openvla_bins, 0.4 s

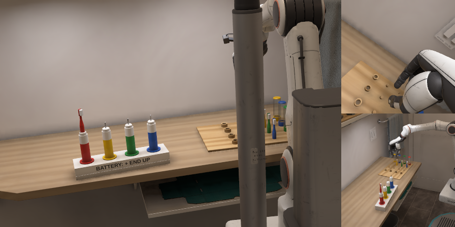R 256 -85 1687, 7 95 31, -16 -29 94, 9, tips 21 45 177, 22 88 178, 9 62 105, -14 57 94, -30 55 84. Camera 639, -8 -95 -31

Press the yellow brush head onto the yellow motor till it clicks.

181 147 158 129 141 132 17 128 128 128 128 128 128 128 128 128 128 128 128 128 128 128
